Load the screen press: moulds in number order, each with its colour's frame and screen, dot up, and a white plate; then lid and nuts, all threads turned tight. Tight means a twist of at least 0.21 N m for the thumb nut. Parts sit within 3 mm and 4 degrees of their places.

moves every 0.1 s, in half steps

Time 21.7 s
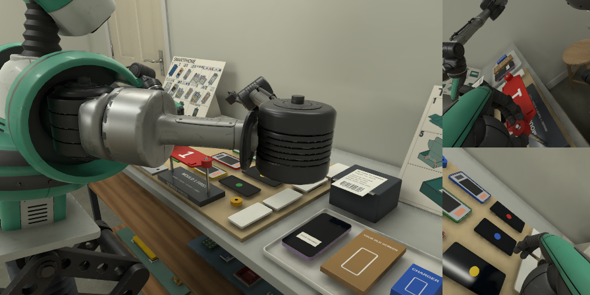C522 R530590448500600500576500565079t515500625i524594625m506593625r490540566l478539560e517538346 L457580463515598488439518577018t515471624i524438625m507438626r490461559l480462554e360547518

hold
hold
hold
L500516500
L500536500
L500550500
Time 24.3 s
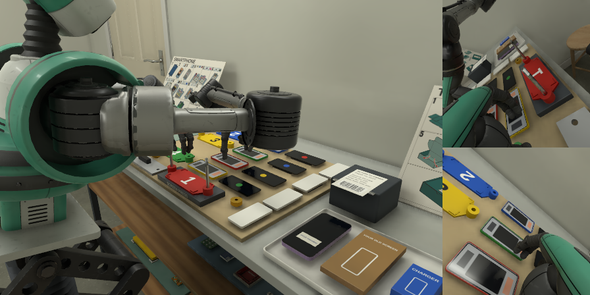C522 R502597481500600499576500565079t515500625i524594625m506593625r490540566l478539560e516543385 L462593486513599490433516573048t515484625i524421626m507422626r490460562l479461556e359550517

R473518532 L523502600500492500500r500500502l500500502
R488512514 L523504600500490500500r500500502
R497504503 L522506597500490500500l500500502
L522504597500492500500r500500502
L523502600500492500500
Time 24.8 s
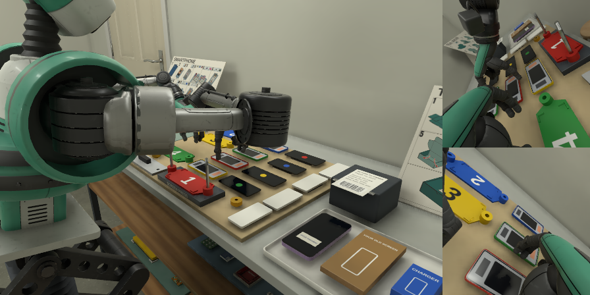C522 R498599486500600500576500565079t515500625i524594625m506593625r490540566l478539560e513544390 L468594512514599490428517567051t515486625i524421626m507420626r490459566l478462559e365552518

L523502600500492500500
L523504600502490501500
L521504599502490501500e556496502
L521502599500492500500e565492500
L521504599500492500500e576490496
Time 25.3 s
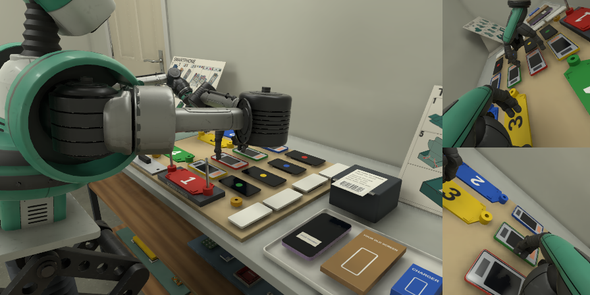C522 R498599486501600500576500565079t515500625i524594625m506593625r490540566l478539560e513544390 L474594539514598490423518561051t515486625i524421626m507420626r490459566l478461559e380552519

L521506593502492501500
L518502575503494500500
L513500553503494500500
L505500528
hold
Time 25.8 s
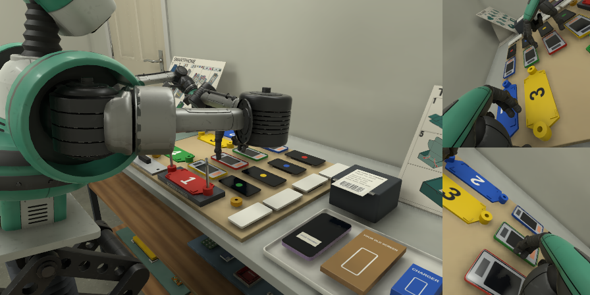C522 R498599486500600500576500565079t515500625i524594625m506593625r490540566l478539560e513544390 L478595556515598490420518557051t515486625i524421626m507420626r490459566l478461559e398549516

hold
hold
R497510497t500504500i500495500m500495500
R494522495
R494526495t500504500i500495500m500495500
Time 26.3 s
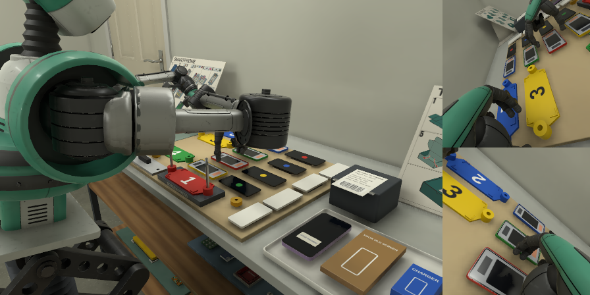C522 R498602485500600500576500565073t515502625i524590625m506590625r490540566l478539560e513545390 L478595556515598491420517557051t515486625i524421626m507420626r490459566l478461559e398549516

R497524497t500504500i500495500m500495500
R498514499t500504500i500495500m500495500
Rt500504500i500495500m500495500
Rt500504500i500495500m500495500
Rt500504500i500495500m500495500
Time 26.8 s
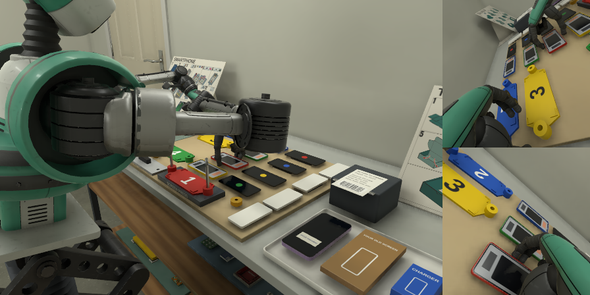C522 R497605485500600500576500565060t515508625i524583625m506583625r490540566l478539560e513547390 L478595556515598491420517557051t515486625i524421626m507420626r490459566l478461559e398549516

Rt500504500i500495500m500495500
Rt500504500i500495500m500495500
Rt500499500i500495500m501500500
Rt500504500i500499500m500499500r500500499
Rt500509499i499498499m500497499r500500497l501501498
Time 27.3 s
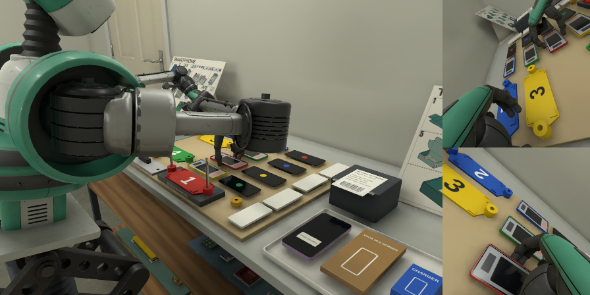C522 R497605485500600500576500565055t515510625i524579626m506579626r490540566l478539560e513547390 L478595556515598491420517557051t515486625i524421626m507420626r490459566l478461559e398549516

Rt501514499i499496499m500495499
Rt501512499r500500497l501500497
Rt501512499i500493500m500493499r500500497l501500497
R500496497r500500497
R493484489r500500497l500500498
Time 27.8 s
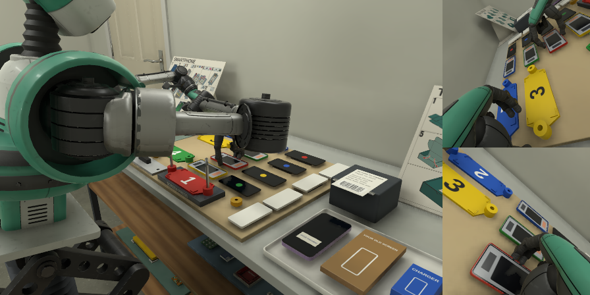C522 R497604484500600500576500565053t515511624i524579626m506579625r490540561l479540555e513547390 L478595556515598491420517557051t515486625i524421626m507420626r490459566l478461559e398549516

R482470477r500500497l500500498
R468468454
R455474433t500512499r500501497l500501498e514486465
R445480422e513488463
R442484420e510494467
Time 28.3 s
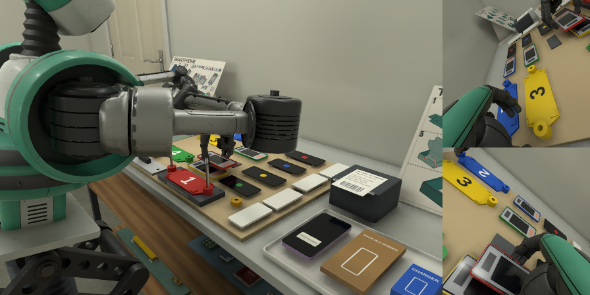C522 R486597469500600500576499565053t515511624i524579626m506579625r490541557l479540552e516544383 L478595556515598491420517557051t515486625i524421626m507420626r490459566l478461559e399548516

R439488420r499501499l500501499e509500471
R439490420e507500477
R442490422e506500481 L500498500
R447492429498500499500r500502499l500501499e505500488
R460504445
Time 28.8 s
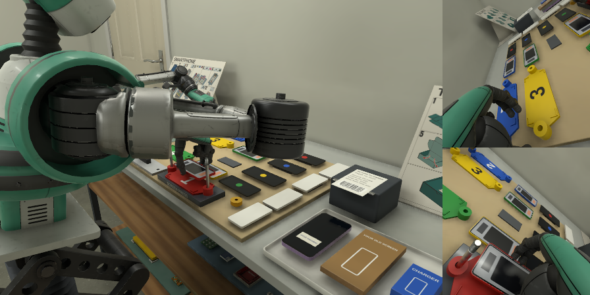C522 R472595449501600500576499565053t515511624i524579626m506579625r490543556l478542551e518544377 L478595556515598491420517557051t515486625i524421626m507420626r490459566l478461559e398549516

R474514465
R487514484
hold
hold
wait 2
R500506500500500503500
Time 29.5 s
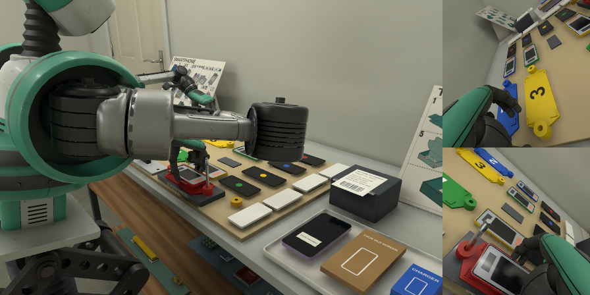C522 R469597446501600500576500565053t515511624i524579626m506579625r490543556l478542551e517546377 L478595556515598491420517557051t515486625i524421626m507420626r490459566l478461559e398549516

R501514498
hold
hold
R498500499
hold
Rt501509499i499495499m500495499
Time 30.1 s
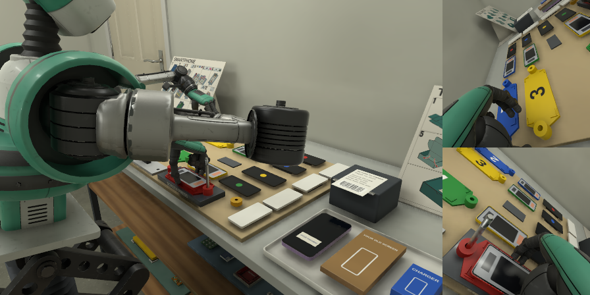C522 R469600446499600500576501565053t515511624i524579626m506579625r490543556l478542551e517547375 L478595556515598491420517557051t515486625i524421626m507420626r490459566l478461559e398549516

Rt500503500i500498500m500498500
Rt500499500i500501500m500501500
Rt500499500i500502500m500502500
Rt500499500i500502500m500502500
Rt500498500i500503500m500502500
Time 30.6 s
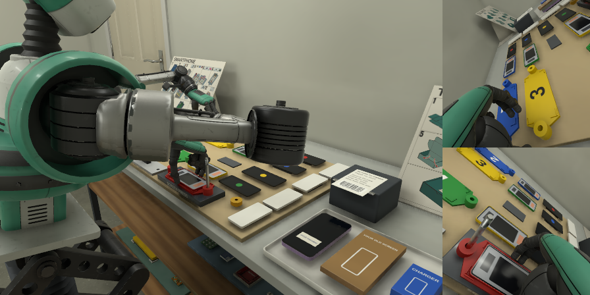C522 R469599446499600500576501565057t515509624i524581626m507581626r490543556l478542551e517547375 L478595556515598491420517557051t515486625i524421626m507420626r490459566l478461559e398549516

Rt500497500i500505500m500505500r500499502l500499501
Rt500499500r500498504l500499502
Rr500497505l501498505
Rt500501500r500499506l501499503
Rl501498504
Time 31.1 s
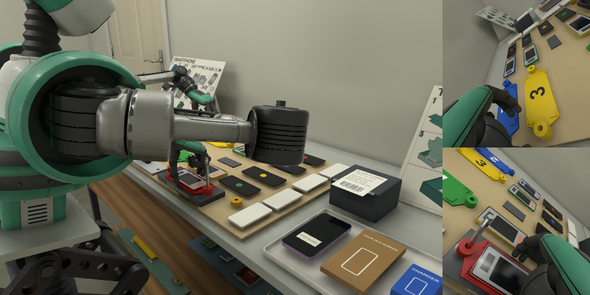C522 R469599446499600500576501565063t515508624i524585626m507586626r490541562l478540555e517547376 L478595556515598491420517557051t515486625i524421626m507420626r490459566l478461559e398549516

Rr500501503l501498503
Rr500500502
Rr500500502l500500502
hold
R502496501t500497500i500503500m500503500r500499501
R515484507t500493500i500507500m500507500
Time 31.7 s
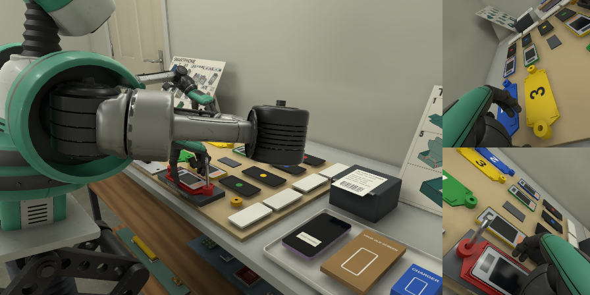C522 R470599446499600500576501565066t515507624i524587626m507587626r490540566l479539559e517547375 L478595556515598491420517557051t515486625i524421626m507420626r490459566l478461559e398549516

R531470516l500500501
R555460528
R574460536e510470467
R587470540e507474467
R593482542e505484473
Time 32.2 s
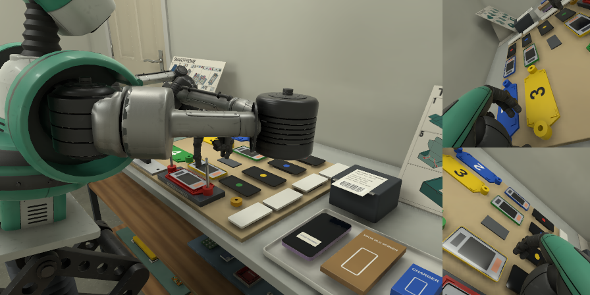C522 R488590455499600499576501565076t515501624i524592626m507592626r490540566l478539560e519541369 L478595556515598491420517557051t515486625i524421626m507420626r490459566l478461559e398548516

R596496542e502494479
R596504542e501498490
R596510542e501502496
R594512540e500504503
R594512540e499504510
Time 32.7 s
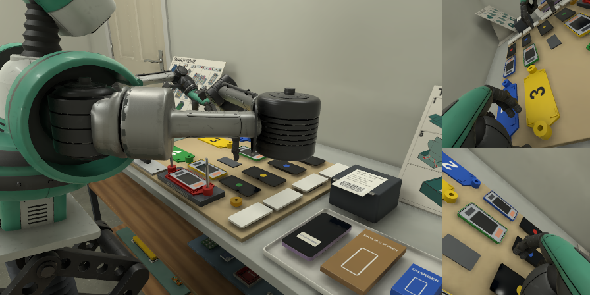C522 R513592467499600500576501565076t515501624i524592626m507592626r490540566l478539560e519540367 L478595556515598491420517557051t515486625i524421626m507420626r490459566l478461559e398549516

R594512540e499504517
R593512542500498500500e496504523
R593512542e495504530
R593512542e495506537
R593514542e492508543
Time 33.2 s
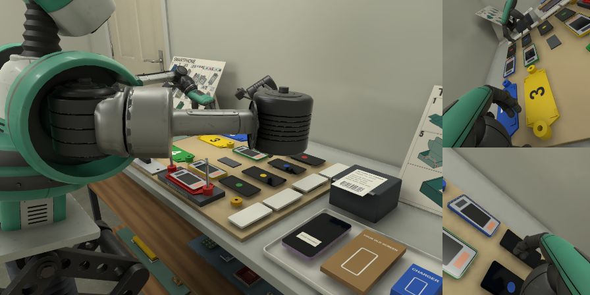C522 R539595478499600499575501566076t515501624i524592626m507592626r490540566l478539560e518541374 L478595556515599491420517557051t515486625i524421626m507420626r490459566l478461559e398549516

R590512542e487506549
R586514538e485508552
R565518529e485510545
R541522519e487512534
R519514511
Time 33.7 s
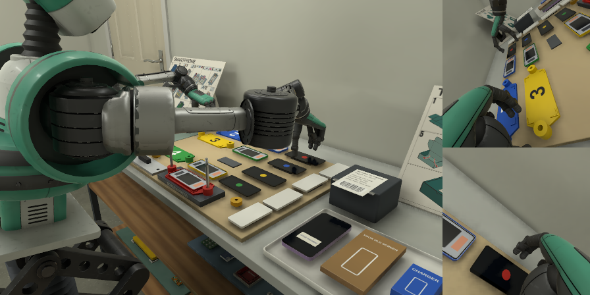C522 R557599486500600499576500566076t515501624i524592626m507592626r490540566l478539560e515543387 L478595556515598491420517557051t515486625i524421626m507420626r490459566l478461559e398549516

hold
hold
R497498500502500501500
hold
hold
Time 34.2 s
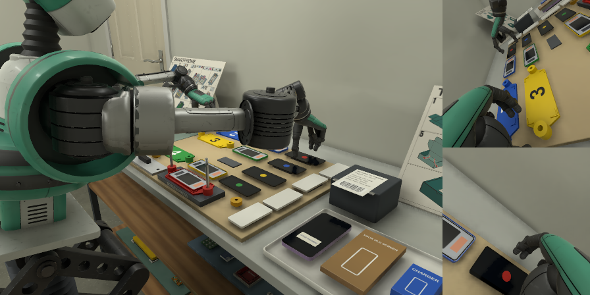C522 R557599486499600500576500565076t515501624i524592626m507592626r490540566l478539560e515544387 L478595556515598491420517557051t515486625i524421626m507420626r490459566l478461559e398548516

R502510501501500498500t500503500i500498500m500498500
R503522503t500505500i500496500m500495500
R503528503500500497500t500505500i500496500
R502524501t500505500i500496500m500495500
R500512500t500505500i500496500m500495500
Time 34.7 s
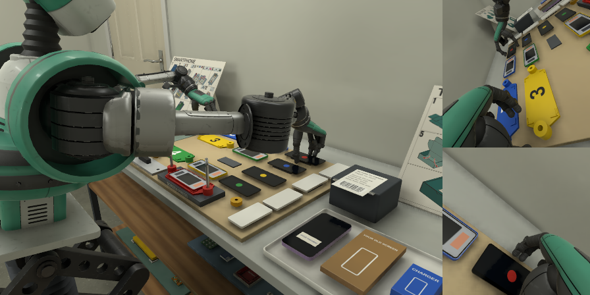C522 R558604487501600500576499566065t515507624i524587626m507587625r490540566l478539560e514546388 L478595556515598491420517557051t515486625i524421626m507420626r490459566l478461559e398548516

R500502500t500505500i500496500m500495500
Rt500504500i500496500m500495500
Rt500504500i500495500m500495500
Rt500504500i500495500m500495500
Rt500504500i500495500m500495500
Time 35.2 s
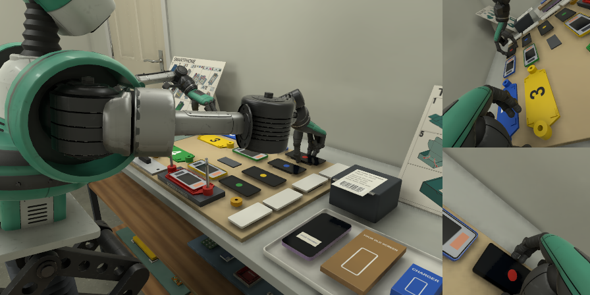C522 R558604487501600501575499566053t515513624i524581626m507582626r490540566l478539560e514546389 L478595556515598491420517557051t515486625i524421626m507420626r490459566l478461559e398548516

Rt500499500i500499500m500494500
hold
Rm500494500
R498502499
Rm500494499
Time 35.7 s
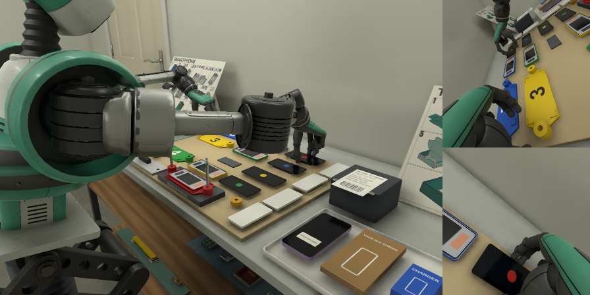C522 R558604487502600501575498566053t515511624i524580626m507579626r490540566l478539560e514546389 L478595556515598491420517557051t515486625i524421626m507420626r490459566l478461559e398548516

Rt500505500i500498500m500498499l501500499
Rt500510499i499495499m500496498r500501498l501501498
Rt501513499i499494499m499495499r500500497l501500497
Rr500500497l501500497
Rt501513499i500495500m500494499r500500497l501500497
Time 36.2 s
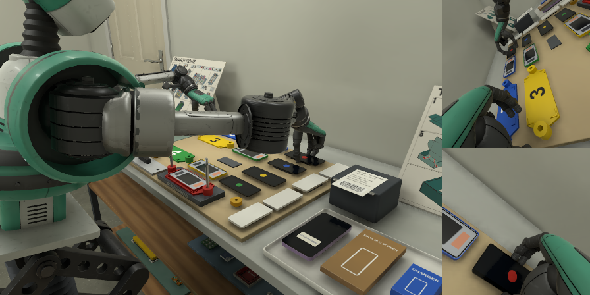C522 R557604486501600500575499566050t515513624i523578625m506578625r490540563l479539556e514546389 L478595556515598491420517557051t515486625i524421626m507420626r490459566l478461559e398548516

Rr500500497
Rr500500497l500500498
hold
R498498499r500501497l500500498
R487486494
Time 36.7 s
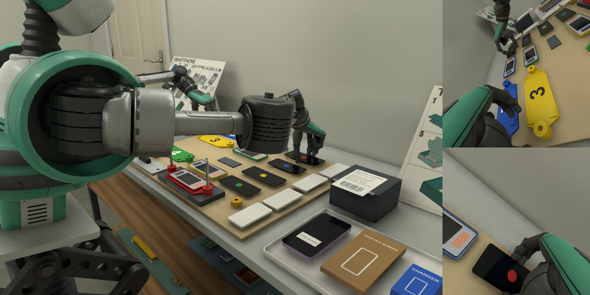C522 R557604486501600500576499565050t515514624i524578626m507578625r490540559l479539553e514546388 L478595556515598491420517557051t515486625i524421626m507420626r490459566l478461559e398548516

R472472487
R443470475t500512499i499494499r499501498l500501499
R419478463e518486445
R408488457e515488445
R406490457r500502499l500501499e512492452
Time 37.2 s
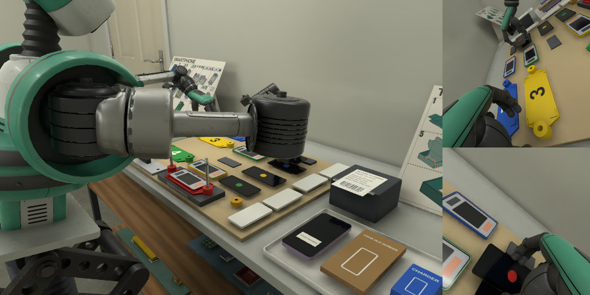C522 R539599478501600501576499566050t515513625i523578625m507578625r490541557l478540552e518543376 L478595556515598491420517557051t515486625i524421626m507420626r490459566l478461559e398548516

R403492457e508496460
R403492457e506496465
R404492456e502496473
R404492456e501500477
R403492457e500500484
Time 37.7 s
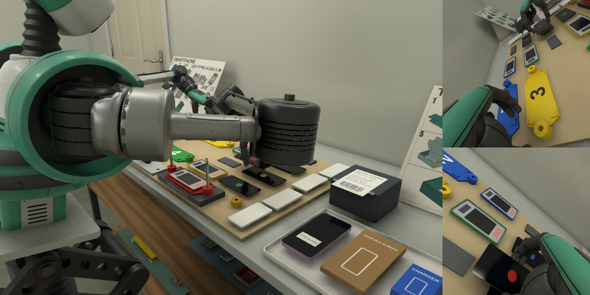C522 R513597466501600501576499566050t515513625i523578625m507578625r490543556l478541551e519542367 L478595556515598491420517557051t515486625i524421626m507420626r490459566l478461559e398548516

R403492457e501500493
R403492457
R403494457
R403492457e498502514
R403492457e496500526
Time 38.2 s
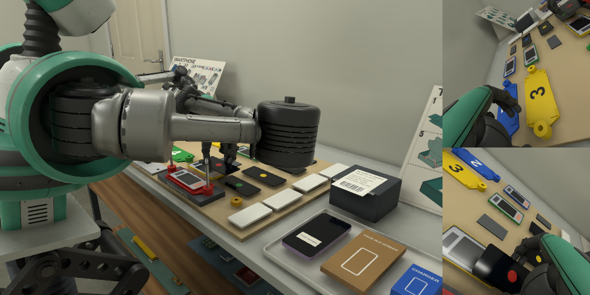C522 R487595454500600501576499566050t515513625i523578625m507578625r490543556l478541551e519543367 L478595556515598491420517557051t515486625i524421626m507420626r490459566l478461559e398549516

R404492458e494506535
R410496461e494510542
R431508470e493512536
R456518481
R478512492
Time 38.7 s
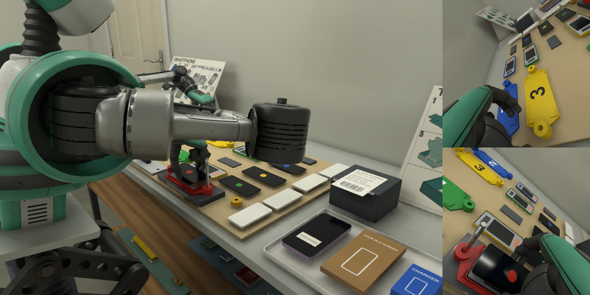C522 R469596446500600500575500566050t515513625i523578625m507578625r490543556l478541551e518546375 L478595556515598491420517557051t515486625i524421626m507420626r490459566l478461559e398548516

hold
hold
R500500500
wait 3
R500502500
hold
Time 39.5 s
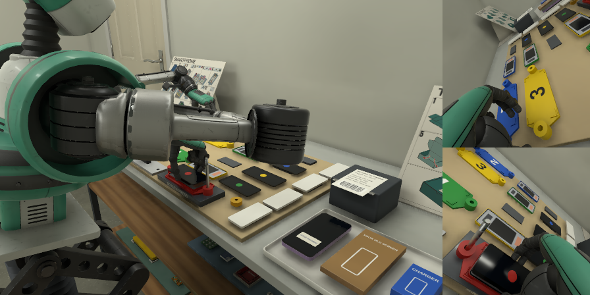C522 R469597446499600500575501566050t515513625i523578625m507578625r490543556l478541551e517546375 L478595556515598491420517557051t515486625i524421626m507420626r490459566l478461559e398548516

hold
hold
R498506499
R500510497
R501508498
hold
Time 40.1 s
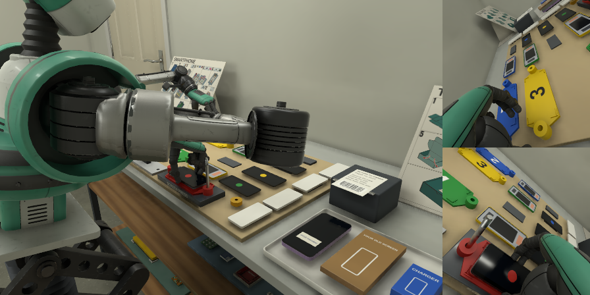C522 R469599446499600500575500566050t515513625i523578625m507578625r490543556l478541551e517547375 L478595556515598491420517557051t515486625i524421626m507420626r490459566l478461559e398548516

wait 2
Rt500506500i500497500m500497500
Rt500499500i500499500m500499500
Ri500501500m500501500
Rt500499500i500502500m500502500
Rt500499500i500503500m500503500
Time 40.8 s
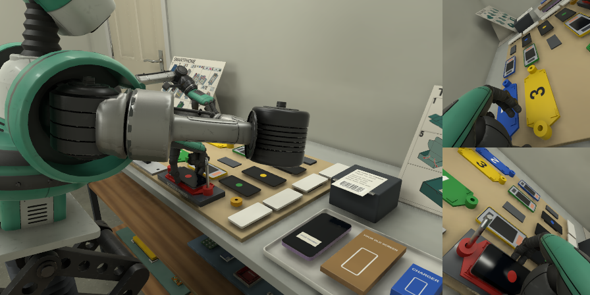C522 R469599446500600500575500566054t514511625i524580625m507580625r490543556l478541551e517547375 L478595556515598491420517557051t515486625i524421626m507420626r490459566l478461559e398548516

Rt500498500i500503500m500503500
Ri500503500m500504500r500499502l500499502
Rr500499504l501498505
Rr500497505l500499504
Ri500501500r500498506
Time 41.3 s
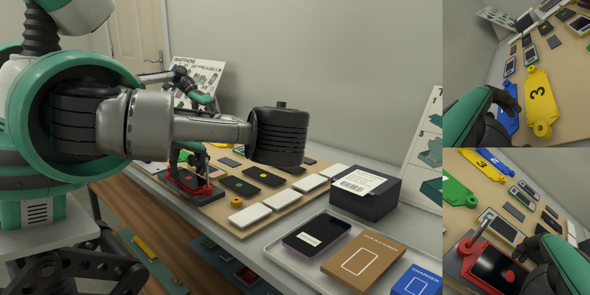C522 R469599446499600500575501566059t514510625i524583625m507584625r490541561l478539555e517547375 L478595556515598491420517557051t515486625i524421626m507420626r490459566l478461559e398548516

Rl500500502
Rr500501503
Rr500500502l501500502
R504494501500506500500t501495500i500506500m500505500r500500502
R514482502500514500500l500500502
R527474505500522500500
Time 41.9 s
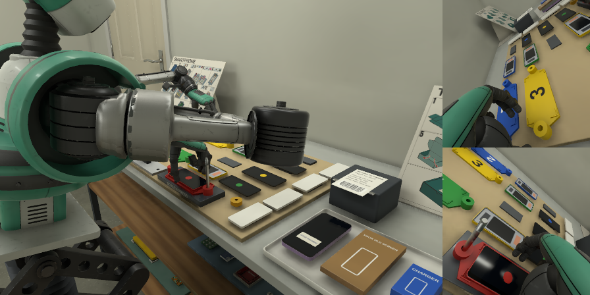C522 R471597446499600500578501562067t515506625i524588625m507588625r490540566l479539558e517547375 L478595556515598491420517557051t515486625i524421626m507420626r490459566l478461559e398548516

R538474508500530500500l500500501e502484507
R543474511500536500500t500499500e502466513
R546474510500538500500e504448514
R550476509500538500500e502442510
R559482508500538500500e500444503
